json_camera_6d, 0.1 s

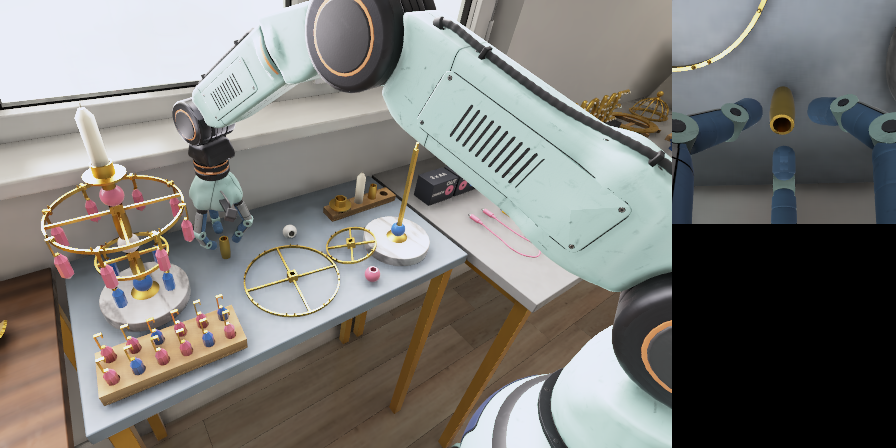R -231 23 775, -7 78 63, -100 -5 -5, 38, tips 0 -26 147, 24 14 146, -24 14 147. Base. Camera 574, 7 -78 -62
{"arm": {"position": [-0.231, 0.023, 0.775], "rotation": [0.007, 0.628, -0.778, -0.997, -0.051, -0.051], "gripper": 0.038, "thumb": [0.000, -0.026, 0.147], "index": [0.024, 0.014, 0.146], "middle": [-0.024, 0.014, 0.147]}, "base": [0.000, 0.000, 0.000]}

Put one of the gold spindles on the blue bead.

{"arm": {"position": [-0.231, 0.039, 0.788], "rotation": [0.007, 0.628, -0.778, -0.997, -0.051, -0.051], "gripper": 0.030, "thumb": [0.000, -0.021, 0.147], "index": [0.021, 0.012, 0.146], "middle": [-0.020, 0.012, 0.147]}, "base": [0.000, 0.000, 0.000]}
